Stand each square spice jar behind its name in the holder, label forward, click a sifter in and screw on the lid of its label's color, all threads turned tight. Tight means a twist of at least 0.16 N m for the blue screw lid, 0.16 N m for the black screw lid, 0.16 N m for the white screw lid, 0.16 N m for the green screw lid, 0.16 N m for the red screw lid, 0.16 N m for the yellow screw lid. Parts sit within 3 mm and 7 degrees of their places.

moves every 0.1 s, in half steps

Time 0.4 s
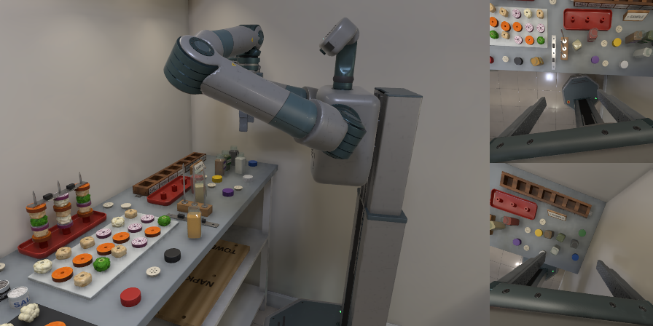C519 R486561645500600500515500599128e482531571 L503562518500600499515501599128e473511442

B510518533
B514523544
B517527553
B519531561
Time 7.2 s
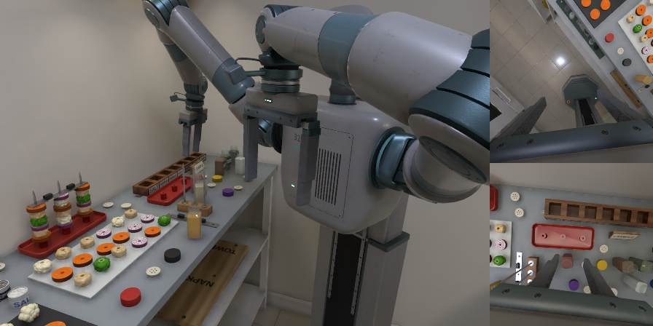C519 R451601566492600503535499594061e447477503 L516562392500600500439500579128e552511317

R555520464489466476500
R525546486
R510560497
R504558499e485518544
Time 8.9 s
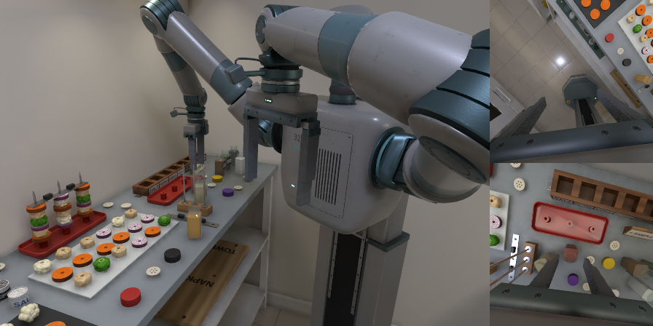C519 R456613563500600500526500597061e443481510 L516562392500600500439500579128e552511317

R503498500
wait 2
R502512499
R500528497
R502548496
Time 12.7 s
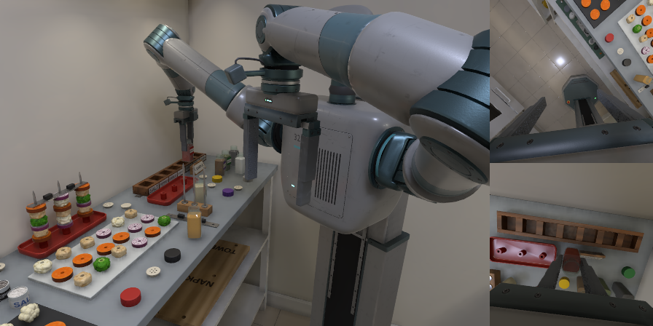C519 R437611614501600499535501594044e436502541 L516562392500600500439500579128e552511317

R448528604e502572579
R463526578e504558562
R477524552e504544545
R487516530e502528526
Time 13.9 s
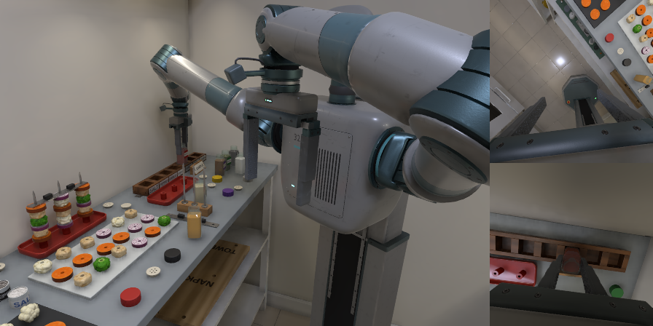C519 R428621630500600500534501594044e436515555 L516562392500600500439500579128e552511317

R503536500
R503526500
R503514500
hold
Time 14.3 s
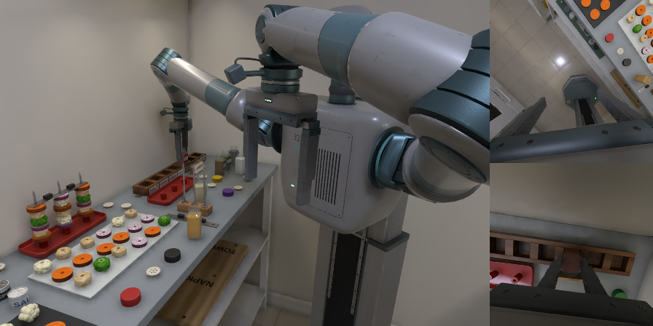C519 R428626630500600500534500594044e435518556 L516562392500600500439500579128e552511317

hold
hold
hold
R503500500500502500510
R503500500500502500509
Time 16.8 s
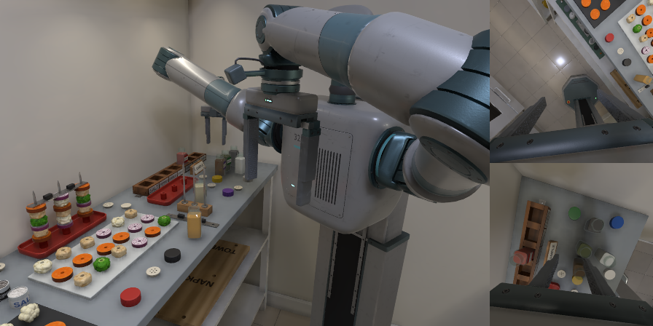C519 R470609630500600500596500473062e436516556 L516562392500600500439500579128e552511317

R573516510500564500500
R558520507500546500500
R542522503500530500500
hold
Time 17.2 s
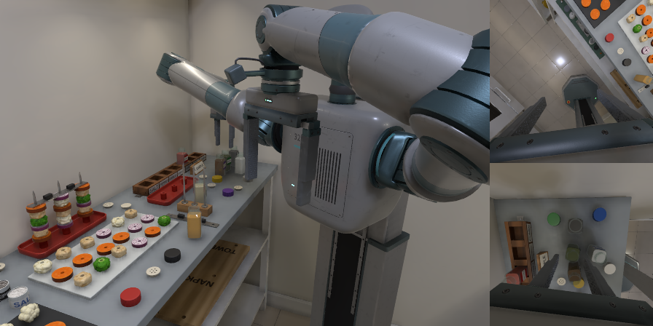C519 R478612632500600500586500449062e438521561 L516562392500600500439500579128e552511317

R516508501
R507502500
hold
hold
R500512500
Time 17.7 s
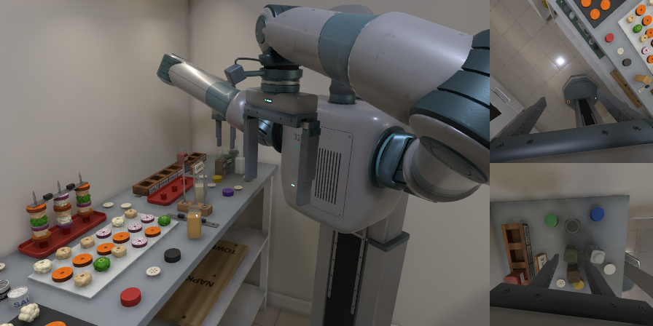C519 R479613632500600500585500448062e438522562 L516562392500600500439500579128e552511317

R499528498500498500500
R499550498
R500562500
R503562500
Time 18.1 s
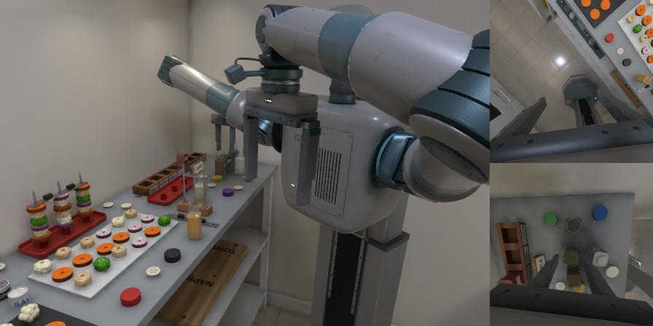C519 R479619632500600500586500449062e438524564 L516562392500600500439500579128e552511317

R503552500
R502540499
R502528499
hold
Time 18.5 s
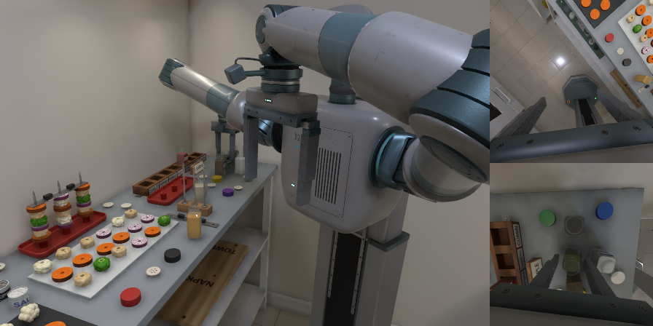C519 R479627632500600500586500449062e439526565 L516562392500600500439500579128e552511317

hold
hold
R503500500500500500476
hold
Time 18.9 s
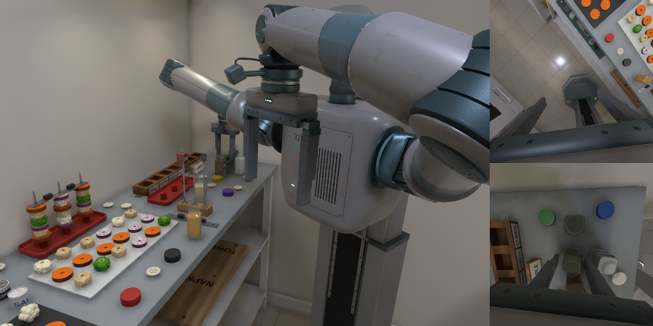C519 R479628632500600500586500449054e439527566 L516562392500600500439500579128e552511317

hold
hold
hold
R504498499500500500492
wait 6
R503474498
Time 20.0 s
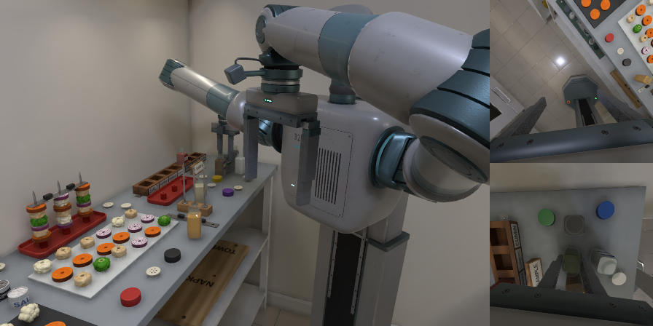C519 R479628632500600500586500449044e439527566 L516562392500600500439500579128e552511317

R503446498
R503404500e494466475
R502372499
R500350500
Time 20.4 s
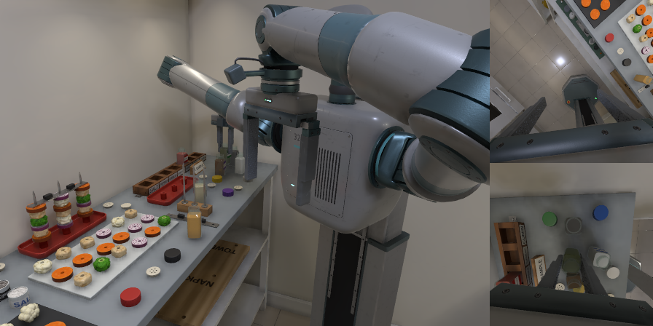C519 R479617632500600500586500449044e438523563 L516562392500600500439500579128e552512317

R494346499
R470364500500496500500
R438394494500490500500
R406434471500480500500
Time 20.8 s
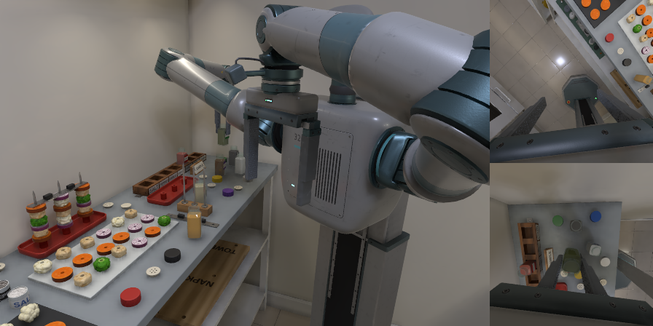C519 R476597632500600500586500450044e437517557 L516562392500600500439500579128e552511317

R382468443500474500500e462466409
R375498416500474500500e454470389
R374516402498478501500
R372532403
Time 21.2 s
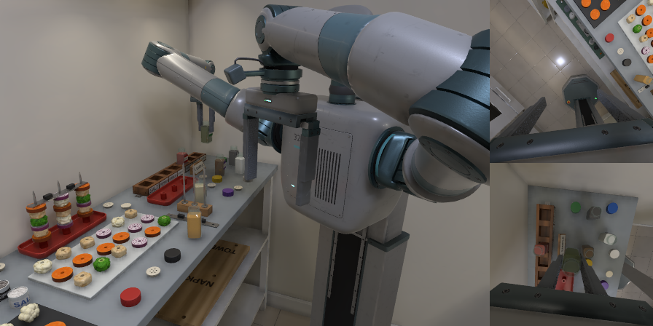C519 R455592621501600500593500462044e430512541 L515562392500600500439500579128e552511317

R372544416
R368562447
R372576479
R389586506e480550500
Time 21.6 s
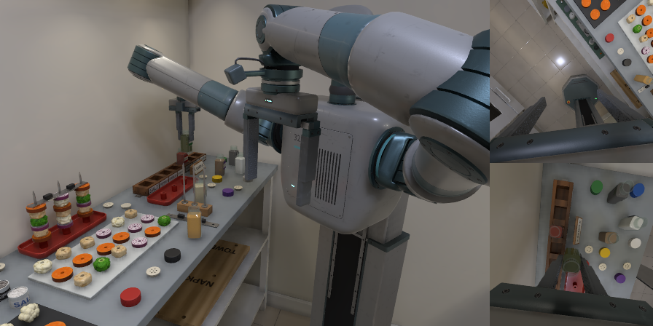C519 R434601610501600499594499465044e424516529 L516562392500600500439500579128e552511317

R416588521e487550520
R447576522e494538522
R472560516
R490536507
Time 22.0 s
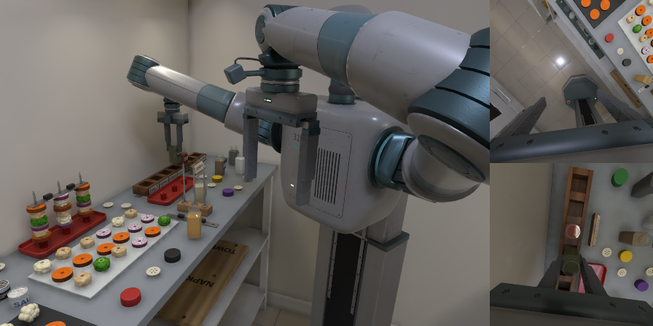C519 R423615613501600499594499465044e422523532 L516562392500600500439500579128e552511317

R500516503501500502500
hold
R503498500
hold
hold
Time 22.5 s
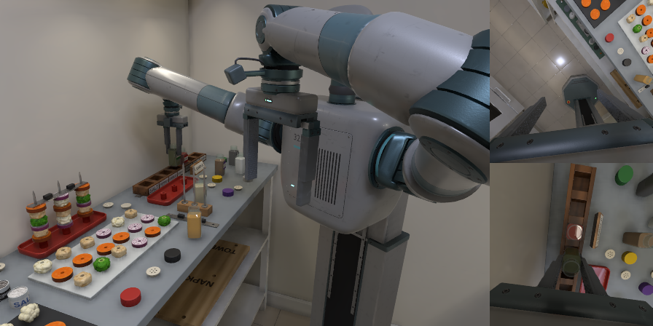C519 R422617614500600500594500465044e422524533 L516562392500600500439500579128e552511317

R500500500
R500504500500498500500
R500516500
R500526500
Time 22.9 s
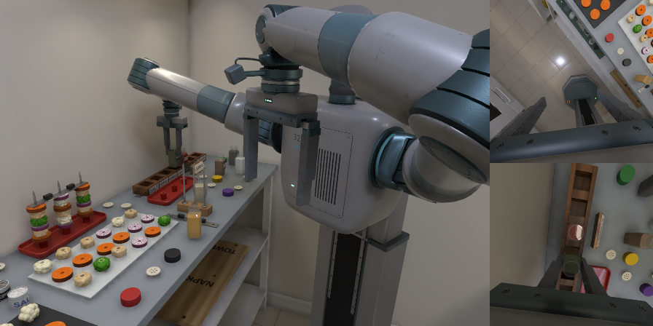C519 R422619614500600499594500466044e422525533 L516562392500600500439500579128e552511317

R502536499
R503538500
R504534499
R504524499
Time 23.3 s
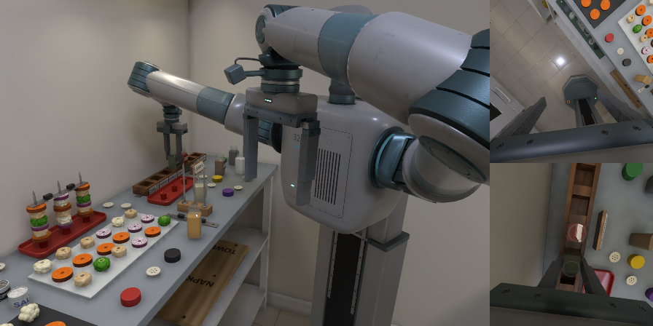C519 R422625614500600499594500466044e421528534 L516562392500600500439500579128e552511317

R503514500
hold
hold
hold
hold
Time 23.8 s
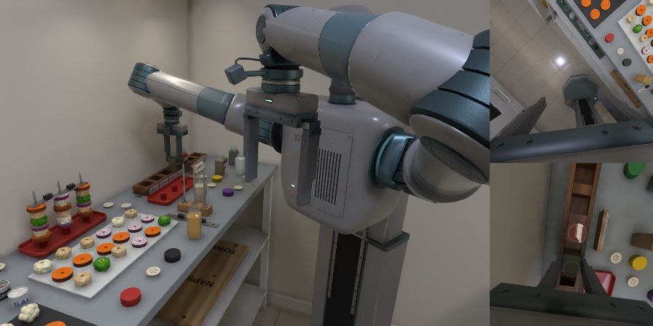C519 R422626614500600500594500466044e421529535 L516562392500600500439500579128e552511317

R502500499500500500510
R502500499500500500509
hold
hold
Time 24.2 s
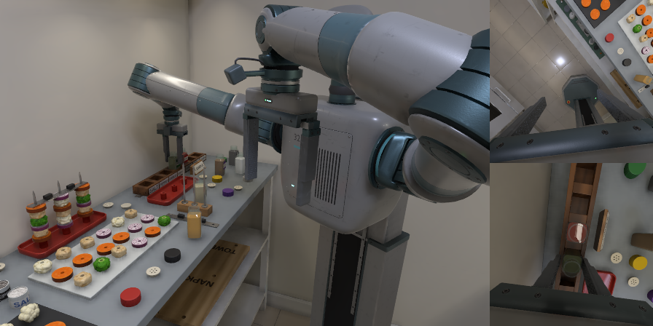C519 R422627614500600499594499466053e421529535 L516562392500600500439500579128e552511317

R504484499
R504462499
R506430501
R510396500501496502500e508452481
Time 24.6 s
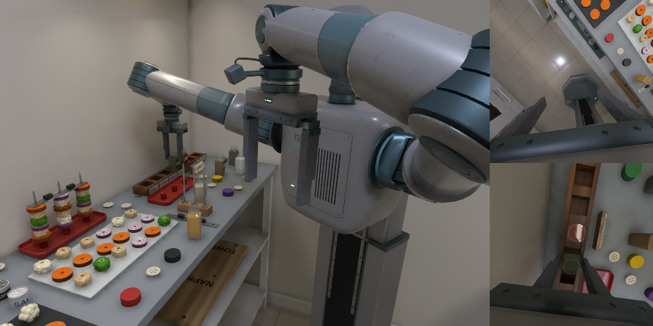C519 R422622614500600500594500466053e421527534 L516562392500600500439500579128e552511317

R526376501500486500500e514440482
R547372500500468500500e520430487
R571394502500448500503
R588430501500428500500
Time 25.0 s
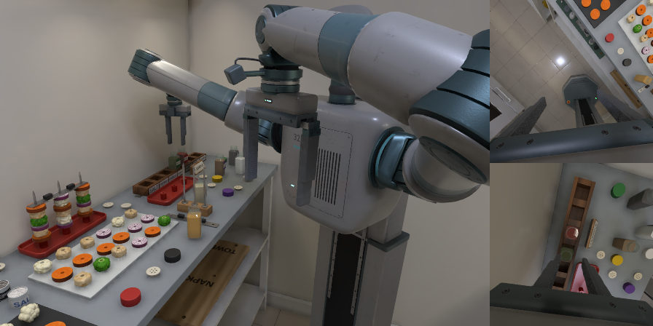C519 R427603614500600500598500479056e424517532 L516562392500600500439500579128e552511317

R598466501500414500503
R600496500500406500500e531450522
R598514501499402498503e533454528
R594524499499402498500e537456532
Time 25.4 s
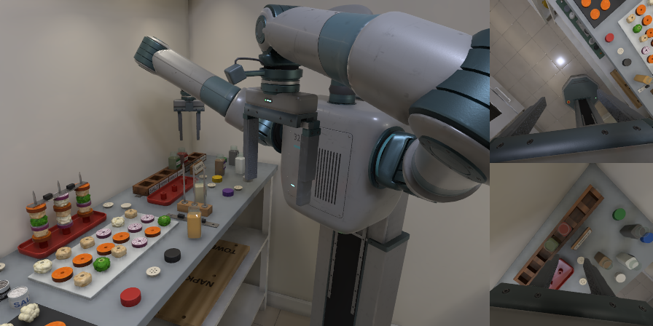C519 R442600614499600500596501528062e429508535 L516562392500600500439500579128e552511317

R594526499500402500500
R594528499500402500500
R596530501502402499500
R596532501502406499500
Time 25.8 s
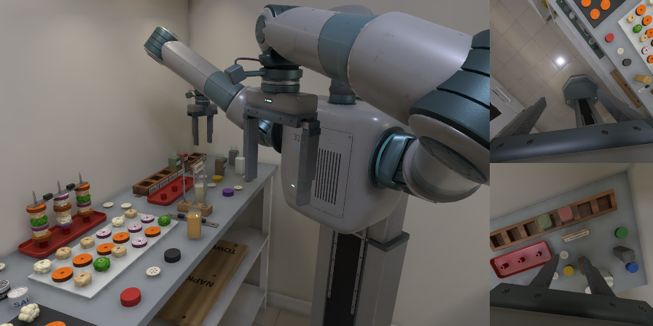C519 R457605614499600500568501573062e436501542 L516562392500600500439500579128e552511317

R590532500502416499500
R583532500500430500500
R570530500499446498500e537482540
R554526499499462498500e527490532
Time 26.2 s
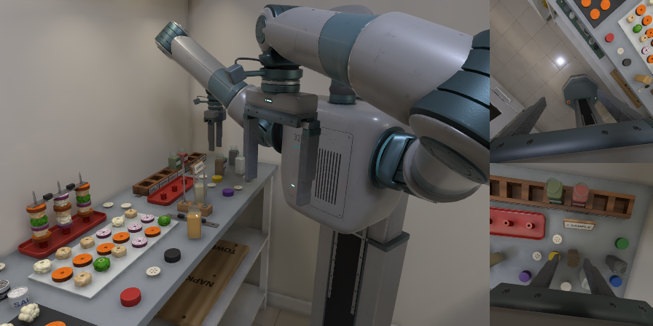C519 R470610615499600499533501594062e443498549 L516562392500600500439500579128e552511317

R536518498502476499500
R522510499
hold
hold
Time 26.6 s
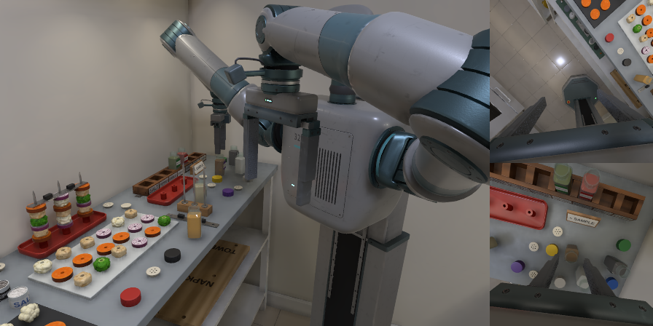C519 R474613615500600500523500597062e446497552 L516562392500600500439500579128e552511317

hold
hold
R500514500
R500530500
R500552500
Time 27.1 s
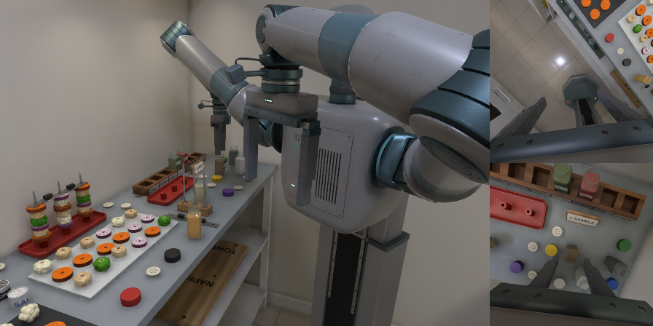C519 R474615615500600500523500597062e445498553 L516562392500600500439500579128e552511317

R500564500e481548522
R503562500e480550520
R503552500
R502536499
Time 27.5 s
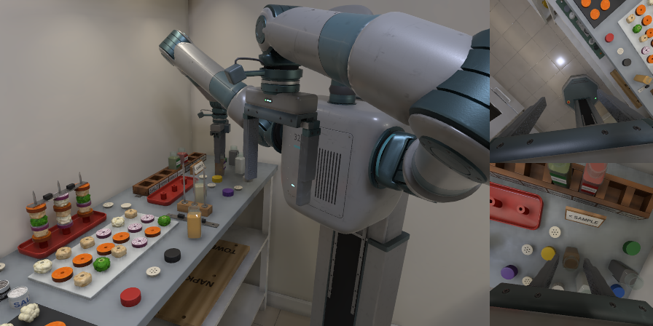C519 R474625615500600500523500597062e443504556 L515562392500600500439500579128e552511317

R503526498
R504514499
hold
hold
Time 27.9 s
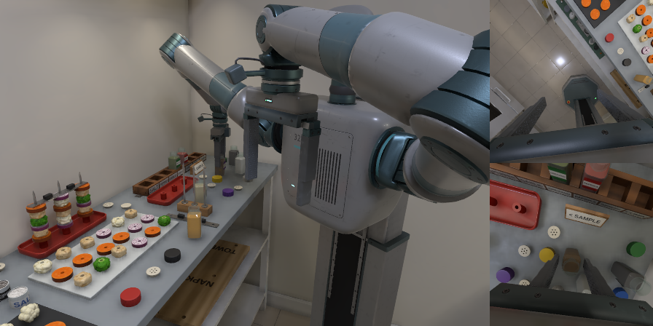C519 R474628615500600500523500597062e443506558 L516562392500600500439500579128e552511317

R502500499500498500477
hold
hold
R503498500498500501492
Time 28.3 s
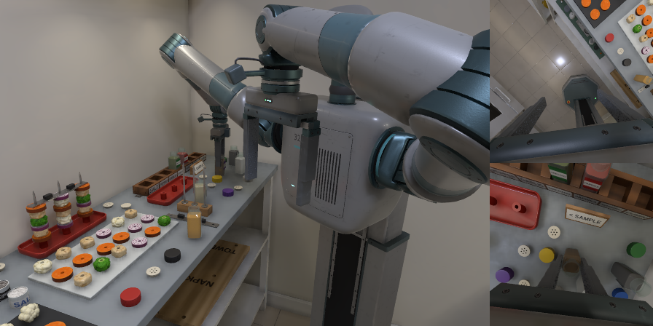C519 R474628615500600500522500598044e443506558 L516562392500600500439500579128e552511317

hold
hold
hold
R500478503
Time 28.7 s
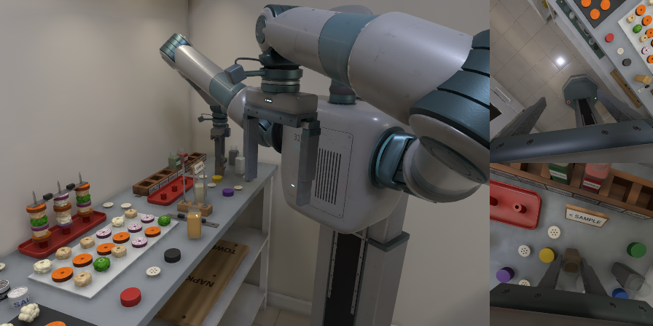C519 R474628615500600499522501597044e443507558 L516562392500600500439500579128e552511317

R496454511
R478428537500504500500
R460416563500506500500
R440422593500510500500
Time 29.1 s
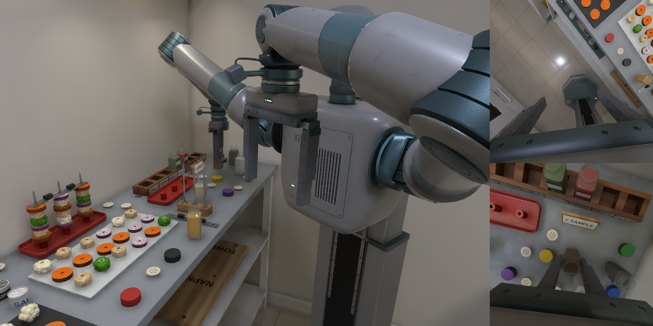C519 R471620619500600499524501597044e442505556 L516562392500600500439500579128e552511317

R425440614500512500500
R416460625500514500500
R413476630501514502500e511566562
R413488630503512500500e520576573
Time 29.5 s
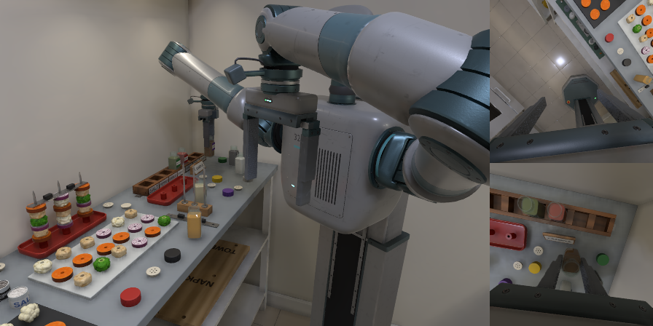C519 R458612638501600499531501595044e442514562 L515562392500600500439500579128e552511317

R414498629504510502500e530586583
R422508619e535594584
R431518602e539596578
R451528572e535578564
